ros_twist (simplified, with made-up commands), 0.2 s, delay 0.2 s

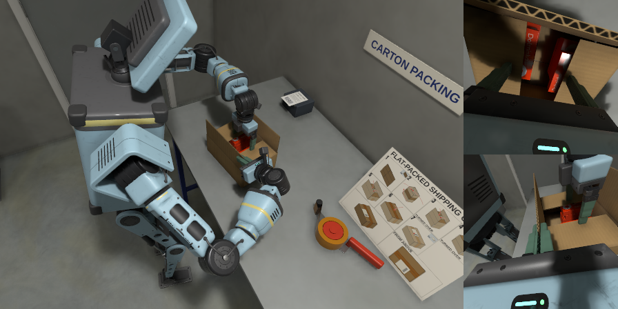R 367 -118 173, -31 89 -35, 94 33 1, 3. L 428 29 114, 0 0 -100, 34 -94 0, 108. Base. Camera 100 -817 1066, 20 62 -76, 96 -29 2

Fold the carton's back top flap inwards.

right_twist: {linear: {x: 0.064, y: 0.022, z: -0.011}, angular: {x: -0.31, y: 0.96, z: 0.00}}
right_gripper: {position: 0.000}
left_twist: {linear: {x: 0.000, y: 0.000, z: 0.000}, angular: {x: 0.00, y: 0.00, z: 0.00}}
left_gripper: {position: 0.108}
cmd_vel: {linear: {x: 0.000, y: 0.000}, angular: {z: 0.00}}
